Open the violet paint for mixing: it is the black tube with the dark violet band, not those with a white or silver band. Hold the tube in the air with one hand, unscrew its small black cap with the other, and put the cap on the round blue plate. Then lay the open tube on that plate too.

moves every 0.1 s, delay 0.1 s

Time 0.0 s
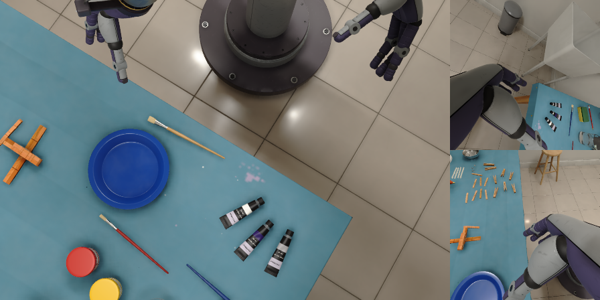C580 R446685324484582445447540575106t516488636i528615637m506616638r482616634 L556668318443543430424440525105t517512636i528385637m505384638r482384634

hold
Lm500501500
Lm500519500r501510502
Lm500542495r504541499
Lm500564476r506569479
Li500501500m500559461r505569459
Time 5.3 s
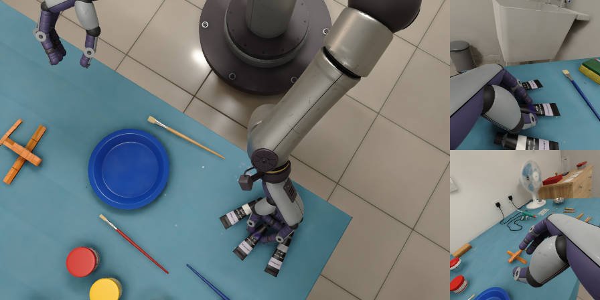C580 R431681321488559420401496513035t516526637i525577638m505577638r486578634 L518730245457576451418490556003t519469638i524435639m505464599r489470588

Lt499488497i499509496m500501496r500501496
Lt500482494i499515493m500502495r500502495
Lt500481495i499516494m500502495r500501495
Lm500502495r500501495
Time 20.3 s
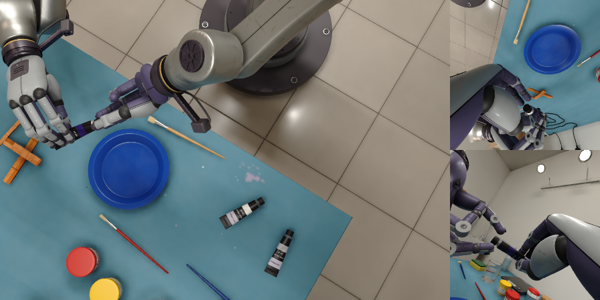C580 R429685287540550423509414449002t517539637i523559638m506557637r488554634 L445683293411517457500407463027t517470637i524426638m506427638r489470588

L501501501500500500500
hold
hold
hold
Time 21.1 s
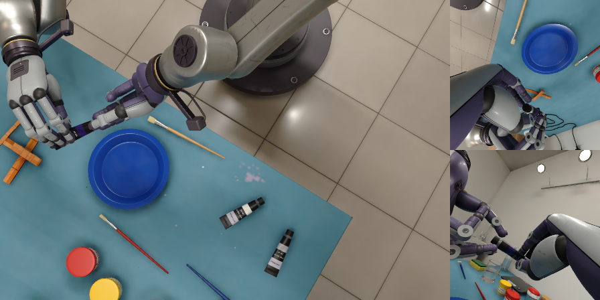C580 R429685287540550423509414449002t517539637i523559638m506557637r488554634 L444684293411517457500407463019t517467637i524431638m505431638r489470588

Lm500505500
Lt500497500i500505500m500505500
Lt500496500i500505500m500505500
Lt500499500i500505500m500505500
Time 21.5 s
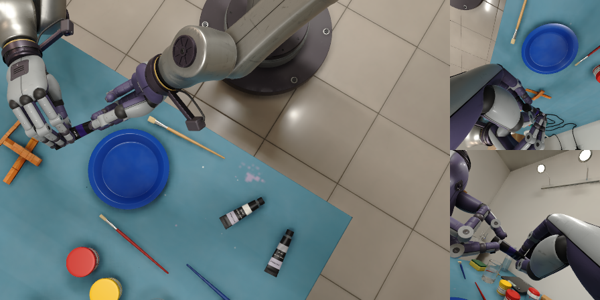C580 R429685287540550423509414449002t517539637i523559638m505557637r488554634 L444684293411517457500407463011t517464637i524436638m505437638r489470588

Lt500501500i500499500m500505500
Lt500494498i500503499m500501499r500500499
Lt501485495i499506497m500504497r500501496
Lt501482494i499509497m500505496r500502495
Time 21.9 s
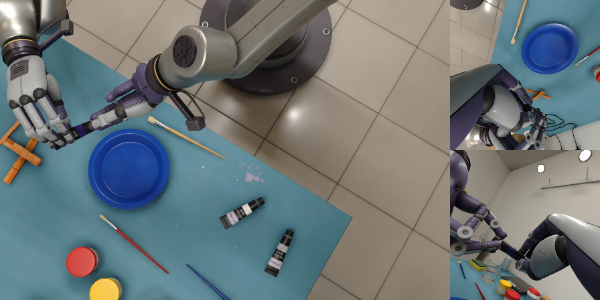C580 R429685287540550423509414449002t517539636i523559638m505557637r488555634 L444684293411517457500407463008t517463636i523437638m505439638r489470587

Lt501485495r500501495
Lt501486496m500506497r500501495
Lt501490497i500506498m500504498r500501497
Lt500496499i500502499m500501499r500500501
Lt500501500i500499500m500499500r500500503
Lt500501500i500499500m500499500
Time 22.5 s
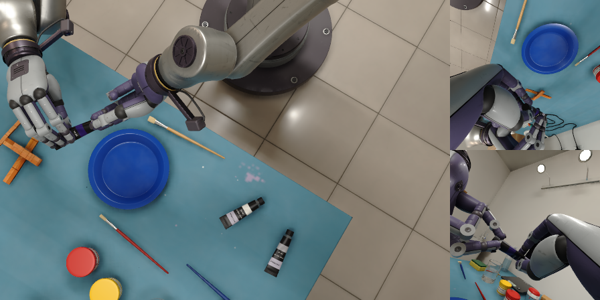C580 R429685287540550423509414449002t517539637i523559638m506557637r488555634 L444684293411517457500407463010t517463636i524436638m505438637r489471583

Lt500502500i500498500m500498500
Lt500502500i500498500m500498500
Lt500504500i500496500m500496500
hold
Lt500502500i500496500m500495500r500499502
Lm500496500r500498503
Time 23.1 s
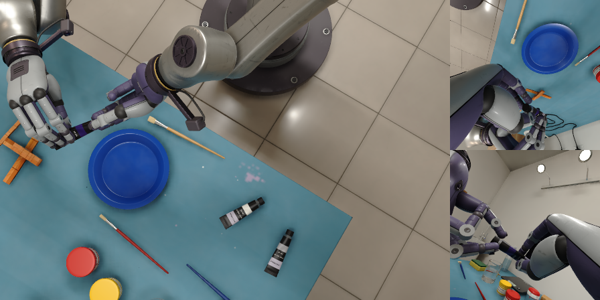C580 R429685287540550423509414449002t517539636i523559638m506557637r488555634 L444684293411517457500407463018t517467636i524432638m505434637r489471584

Li500498500r500498504
Lm500498501
hold
L499500501
hold
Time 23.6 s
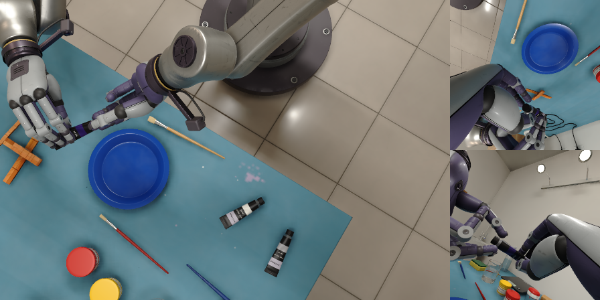C580 R429685287540550423509414449002t517539636i523559638m505557637r488555634 L444684293411517457500407463022t517468636i524429638m506429638r489469588

L499500501
hold
Ri498481492r500496498
hold
Lt500498501i500504500m500504500
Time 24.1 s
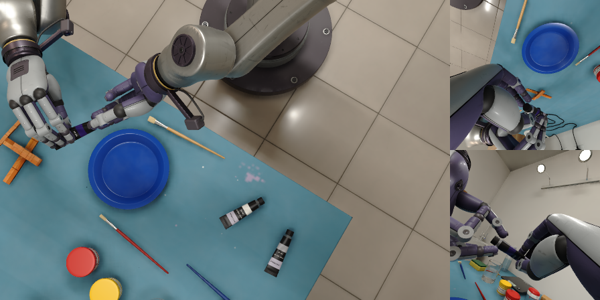C580 R429685287540550423509414449002t517539637i523559638m505557637r488555634 L444684294411517457500407463022t517468636i524429638m505429638r489469588

Lt500496501i499506500m500506500
Lt500496500m500506500
Lt500494500i499506500m500506500
Lt500494500m500506500
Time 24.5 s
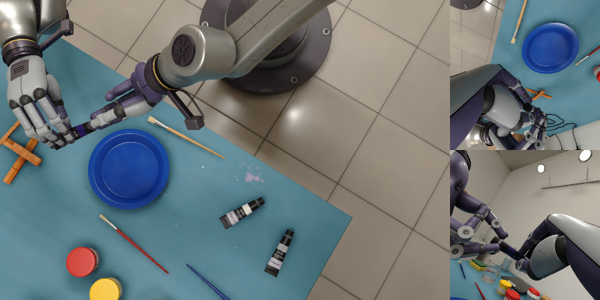C580 R429685287540550423509414449002t517539637i523559638m506557637r488555634 L444684294411517457500407463013t517464637i524434638m505435638r489469588

Lt500499500i500501500m500506500
Lt500500499m500506500
Lt500492498i499507498m500502499
Lt501482495i499511497m500504497r500501496
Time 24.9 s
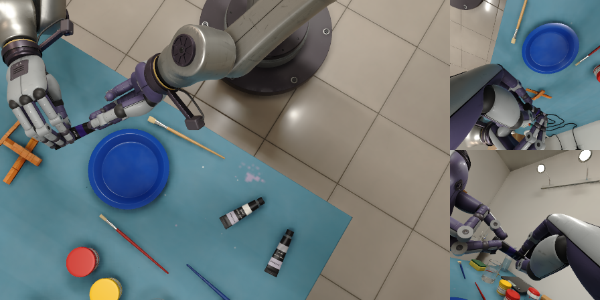C580 R429685287540550423509414449002t517539637i523559638m505557637r488555634 L444684294411517457500407463009t517464637i524435639m506442639r489469588

Lt502480494i499512496m500505496r500502495
Lr500501495
Li499514495r500501495
Lr500501495
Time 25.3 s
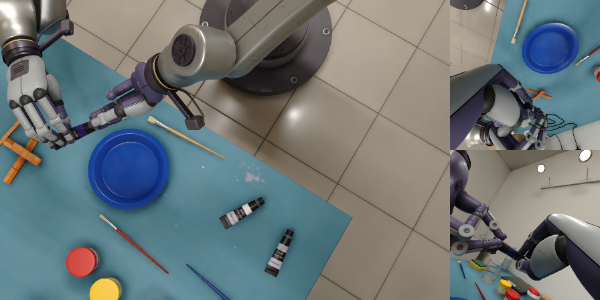C580 R429685287540550423509414449002t516539637i523558638m506557637r488555634 L444684294411517457500407463005t516461637i524435639m505443637r489471581

Lr500501495
Lr500501495
Lr500501495
Lr500501495
Ri498481491r500497498 Lr500500495
hold
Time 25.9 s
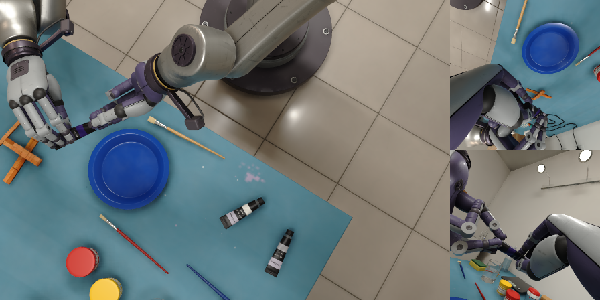C580 R429685287540550423509414449002t516539637i523558638m506558637r488555634 L444684294411517457500407463005t516461637i524435639m505443637r489472572

hold
L499499500504499502500t503480493i499515494m500505497
L498498500510498505500i499516494
L499499500517497508500
L500499499522496511500t504479493m500505498
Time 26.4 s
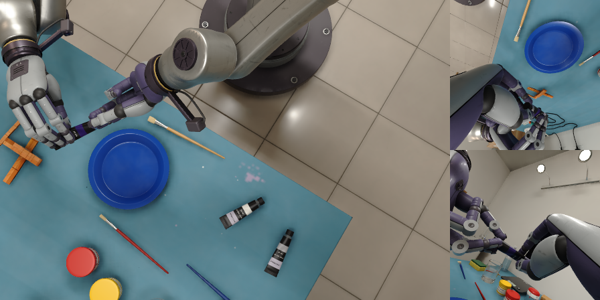C580 R429685287540550423509414449002t516539636i523558638m505558637r488556633 L443684294411517457505412453005t515460637i524436639m505443637r489472571

L500499499525495513500
L499499499524495512500t506478492i499516494m500506497
Rt502524491i498480490 L499499499515497508500t507480493
Lt508479492
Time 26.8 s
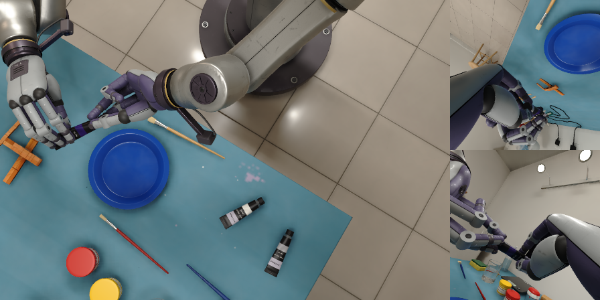C580 R429685287540550423509414449002t516539636i523559638m506558638r488556634 L443684294412518457522435427003t513459637i524436639m506443637r489472571

Lt509476491i498518493m500506497
L500500499t510474489i498520492m500507496
L500500499501500501500t510473489
L500500499508498504500m500504498
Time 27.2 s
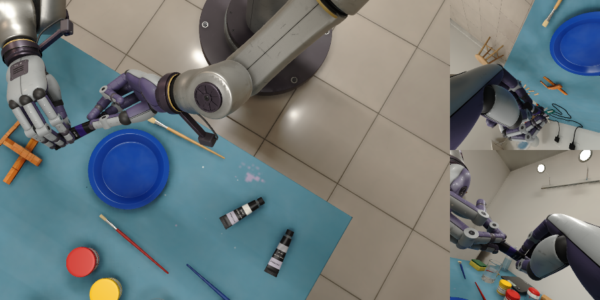C580 R429685287540550423509414449002t516539636i523559638m505558638r488556634 L443684294411517457523436426000t513458636i524435639m506447634r489472571

L500500499515497507500m500499501
L499499500512498506500t510477491i498519493m500497503
L499499500t510482493i499517494m500495503
Lt511480492i498519493m500497502
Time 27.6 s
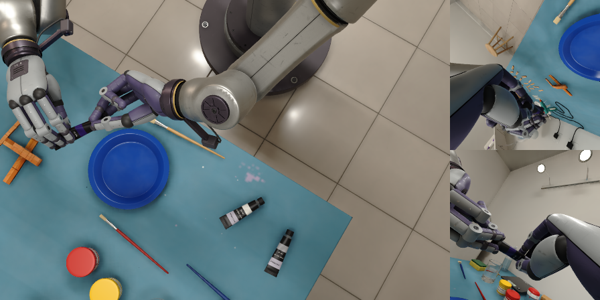C580 R429685287540550423509414449002t516539636i523558638m506558638r488557634 L443683294411518457529450418000t513457636i524434639m506448635r489472571

Lt511477491i498523491m500499501
L499501499500500501500t511475489i498524490m500501500
L501502497504499503500i498522491m500499500
L502504495508498504500m500499500
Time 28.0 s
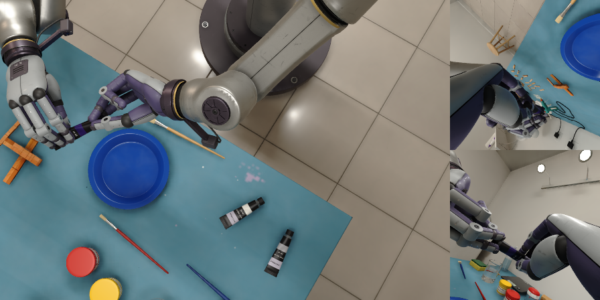C580 R429685287540550423509414449002t516539636i523558638m505558638r488557634 L443684294411517457530451418000t514457636i524434639m505448635r489472571

L501503496511497505500i498523491
L500502498513497507500
L500502499514497507500
L500502499513497506500
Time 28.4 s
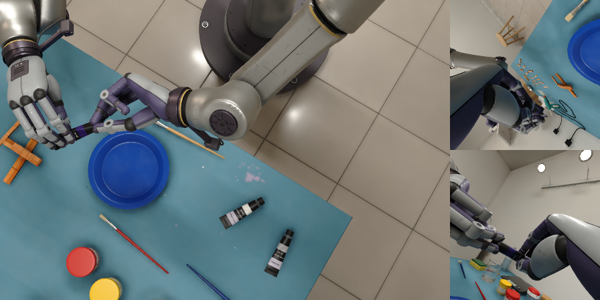C580 R429686287540550423509415449003t516539636i523558638m506558638r488557634 L444685293411517457536469412000t514456636i524433640m505446635r489472571

Rt504524491r500495498 L500501499508498504500
hold
Lt513476490i498524490m500500501
hold
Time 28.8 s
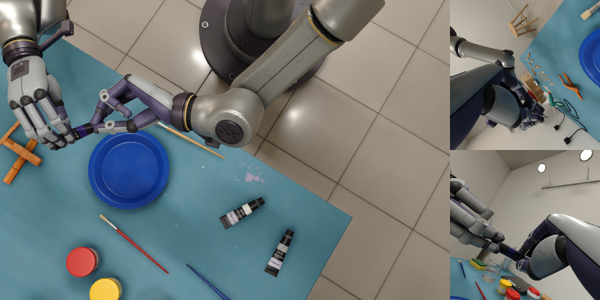C580 R429686287540550423509415449003t516539636i523558638m505558638r488557634 L444685293411518457539479410000t513456636i524433640m505447635r489472571

L500501499501499501500
L500501499504499503500t514476490m500499501
L500502498508498504500
L500502498509498504500
L500501499508498504500t514477490m500507495
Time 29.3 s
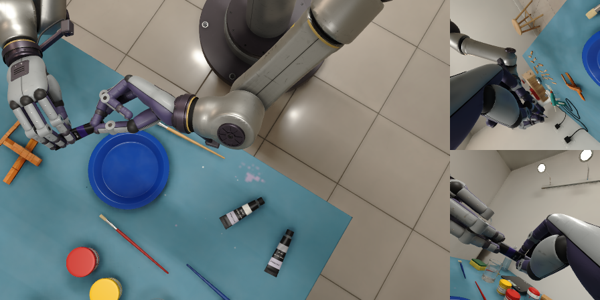C580 R429685287540550423509415449003t516539636i523558638m506558638r488558634 L444685292411518457541487410000t513456636i524433640m506446636r489472571

L500501499505498503500
hold
hold
hold
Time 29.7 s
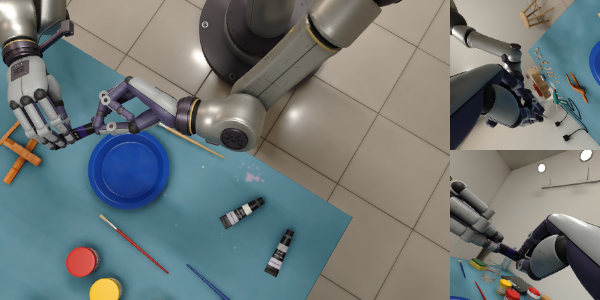C580 R429686287540550423510415449003t516539636i523558638m506559638r488558634 L444685292411517457542494410000t514456636i524433639m505450633r489472571

L500501500508498504500t515477490i498525490m500503498
Rt505523491m500495497r500494497 L500501500515497507500
L500503499511498506500
Rt507526490i499483492m500496498 L499503500504499502500t498482492i499513495m500502499
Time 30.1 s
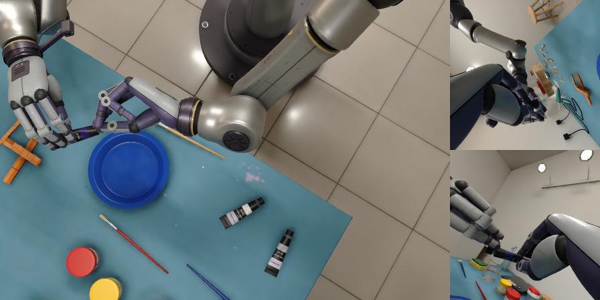C580 R429686287540550423510414449003t515537637i523555637m505558637r488558634 L444685292411517457544508411000t522450634i523441637m505452632r489472571

Lt497485493i499512495m500501500
Lt497490496i499511496m500498502
Ri499486493m500498499r500495498 L501502500r500499501
L505501501t498498499i500506498m500492503r500499505
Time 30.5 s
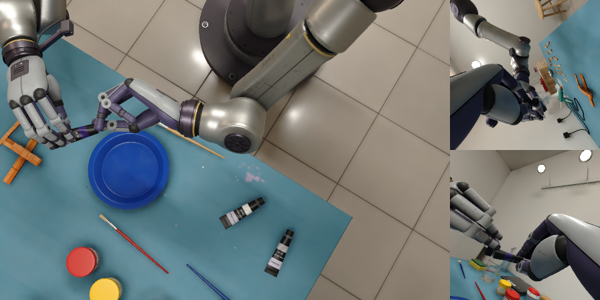C580 R429685287540550423509414449003t514536637i523554637m506557637r488558634 L444685292411517457545510411000t520448634i523439638m506452632r489472571

L510501502t497513502i501494499m500486503r500499510
L512500503t497523503i501487499m500474505r500499510
Rt508528490 L510500503i501489500r500498510
L507499502t499514502i501489500m500486502r500498509
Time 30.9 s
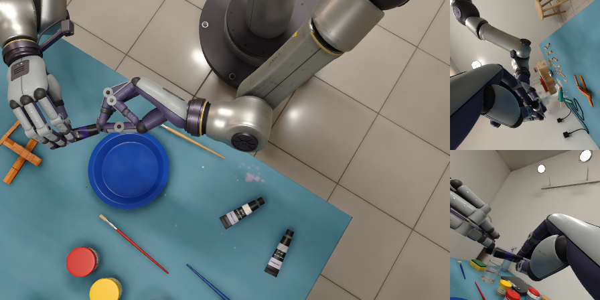C580 R429685287540550423509414449003t516537637i523556637m506557637r488557634 L448685293411517457545510411015t517463636i524430638m506433637r489471581

L503499501t500506500i500496500
Rt506526491i499482492m500497499 L501500501
hold
hold
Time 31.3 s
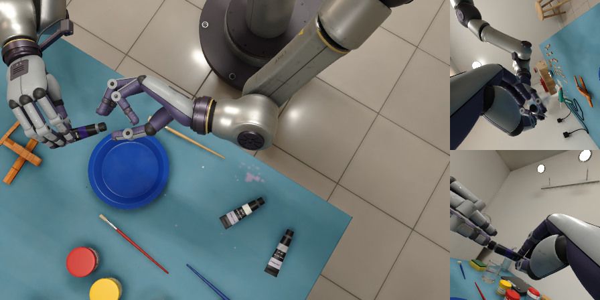C580 R429685287540550423509414449003t517538637i523558638m506558637r488556634 L449684293411517457545510411032t517472637i525424638m506424638r489469588

hold
L500500500485503493500
L500500500469506485500
L500499500463507482500
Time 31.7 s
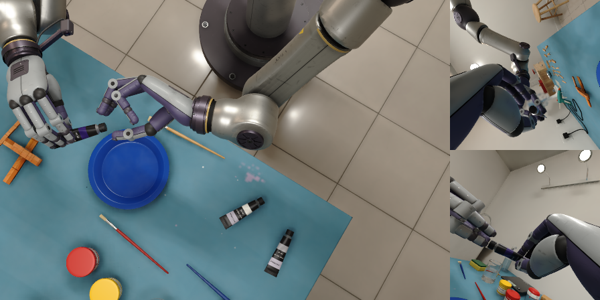C580 R429685287540550423509414449003t517538637i523558638m506558638r488556634 L449685294411517457542493410032t517472636i525424638m506424638r489469588

L500500500465507482500
L501500499474505488500
L500500499482504493500
L500502499486503496500
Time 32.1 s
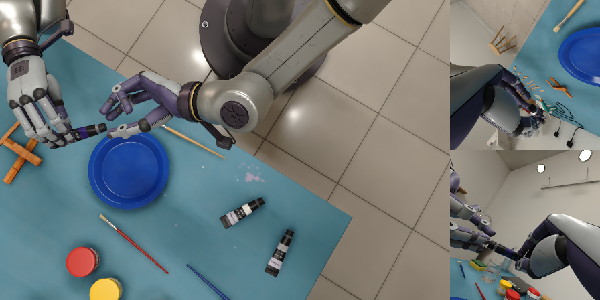C580 R429685287540550423509414449003t517538637i523558638m505558638r488556634 L450685293411516457528446421032t517473636i525424638m506424638r489469588

L500502500485504496500
L501502500484504496500
L500502499484504496500
L500502499485504496500
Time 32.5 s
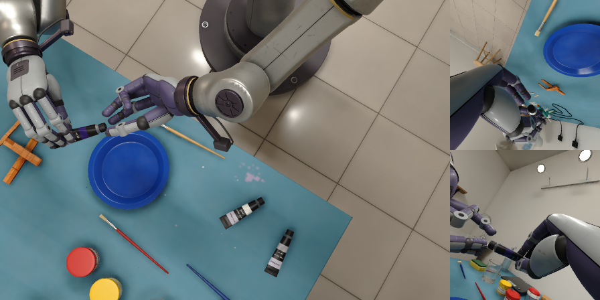C580 R429685287540550423509414449003t517538637i523558638m505558638r488556634 L450685293409511460520427435032t517473636i525424638m506424638r489469588

L500503499485504496500
Rt505526490i498481491 L500502499485503496500
L500502499486503496500
L501502499487503496500
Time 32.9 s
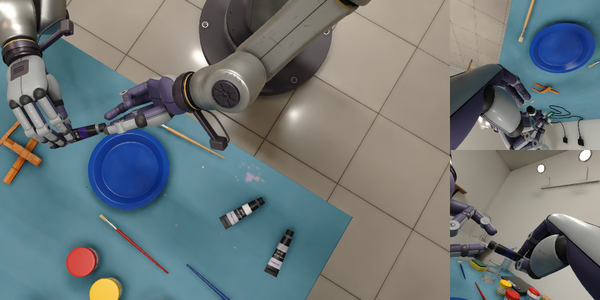C580 R429685287540550423509414449003t517538637i523558638m505558638r488556634 L450686293408508463512413452032t517473636i525424638m506424638r489469588

L499501499488503497500
L493501498492502498500
L489501495496501499500
L491501496
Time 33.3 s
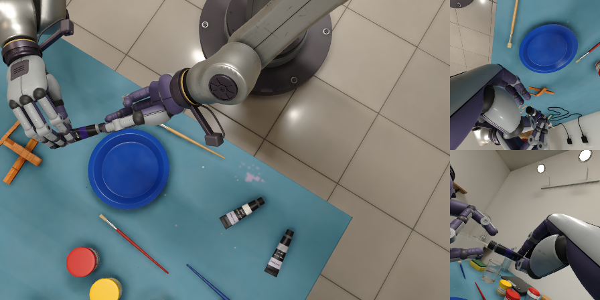C580 R429685287540550423509414449003t517538637i523558638m505558638r488556634 L448687292406506465507407465032t517473636i525424638m505424638r489469588

hold
hold
hold
L498499501t500496500i500505500m500505500
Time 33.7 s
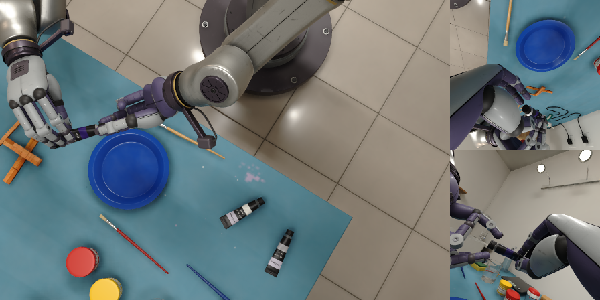C580 R429685287540550423509414449003t517538637i523558638m505558638r488556634 L446687291406506466507407465032t517473636i525424638m506424638r489469588

L496499501
Lt500496500i500505500m500505500
L499500500t500496500i500505500m500505500
Li500505500m500505500
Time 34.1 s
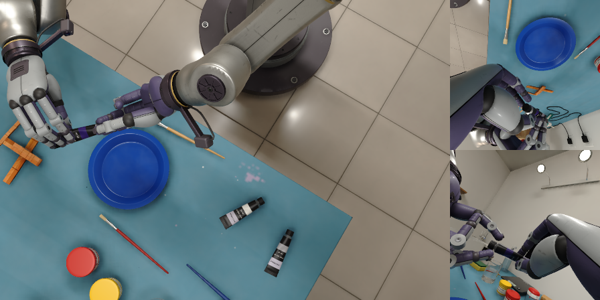C580 R429685287540550423509414449003t517538637i523558638m506558638r488556634 L445687292406506465507406465021t517468636i524430638m505430638r489469588

Lt500497500i500505500m500505500
Rt504526490r500498499 Lt500497500i500505500m500505500
Lt500497500i500505500m500505500
Lt500496500i499505500m500505500
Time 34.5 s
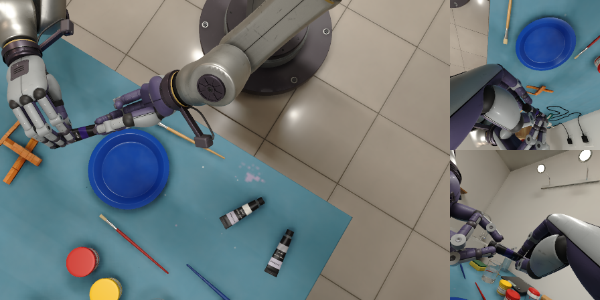C580 R429685287540550423509414449003t517538637i523558638m506558638r488556634 L445687292406506465507407465012t517464637i524436638m505436638r489469588

Lt500496500i500501500m500505500
Lt500497499i500503499m500502499
Lt501489497i499507498m500505497r500501496
Lt501485495i499509497m500507496r500502495
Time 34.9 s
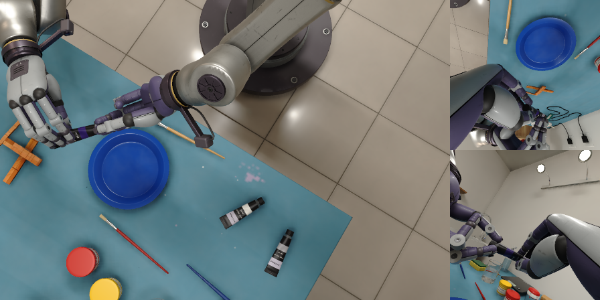C580 R429685287540550423509414449003t517539637i523558638m505558638r488556634 L445687292406506465507407465008t517463637i523438638m505439638r489469588

Lm500507496r500502495
Lt501484495i499510496m500509496r500501495
L499499500504499502500r500501495
L498499501509499504500r500501495
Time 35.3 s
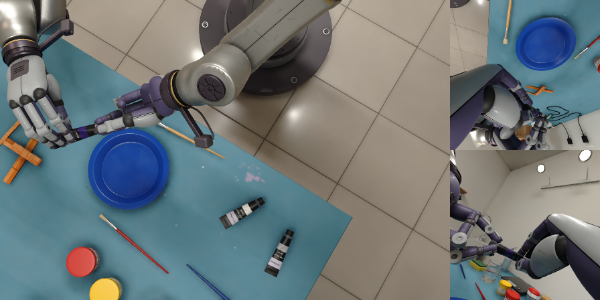C580 R429685287540550423509414449003t517539637i523558638m505558638r488556634 L445687292406506465508407463006t517462637i523439638m506440637r489471581

L499499500516499506500t501483494r500501495
L500500500521499507500t501481494i499510497m500509496r500501495
L500500500523499508500t501480493i499510496r500501495
L500500500521499509500t503478492i499512496m500511495r500500495
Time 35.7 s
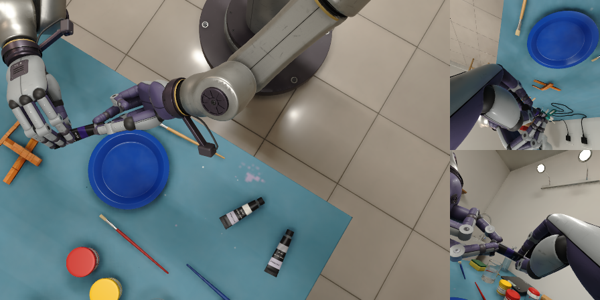C580 R429685287540550423509414449003t517539637i523558638m506558638r488556634 L445686292407507465517422439006t515462636i523439638m506439638r489473575

L500500499513500506500t504479492m500511494
Lt505482494i499510497m500510495r500499497
Lt505484495i499509497
Lt505482494i499510496
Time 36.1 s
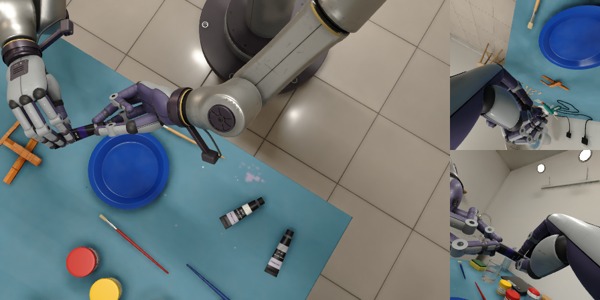C580 R429685287540550423509414449003t517539637i523558638m506558638r488556634 L445686292406506466521431431006t515462636i523439638m506439638r489472571

L499500500502499501500t506476491i499513494m500513493
L499499500511499504500t506474490i499514494m500514493
L499499500519499507500t506474489
L500500499515499506500m500514492
L500499500i499512495
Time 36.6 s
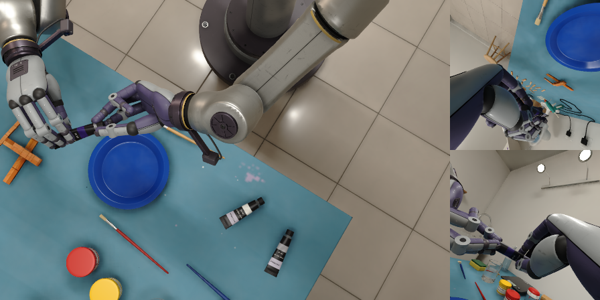C580 R429685287540550423509414449003t517539637i523559638m506558638r488557634 L445686292406506465526446420005t516461636i523440638m505439638r489472571

Lm500515492
hold
L499500500502500501500
L499500500509499504500
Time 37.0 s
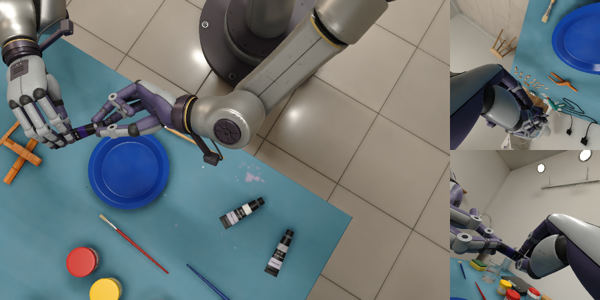C580 R429685287540550423509414449003t517539637i523559638m506558638r488557634 L445686292406506465527448419005t516461636i523440638m505439638r489472571

L500500499516499506500
L500499499512499504500
L500499499
L499499500501500501500t507474489
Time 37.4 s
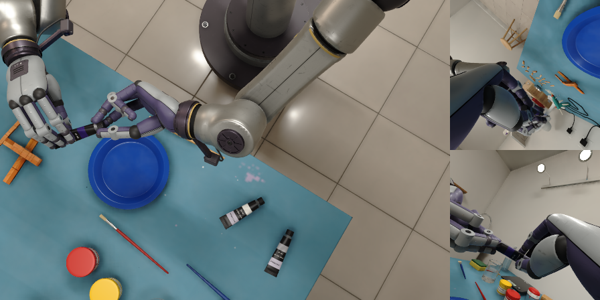C580 R429685287540550423509414449003t517540637i523559638m505558638r488557634 L445686292406507465530462412005t515462636i523441637m506438638r489472571

hold
Rt503524490i498478489m500495497r500498500
L500500500501500501500
L500500500509499504500
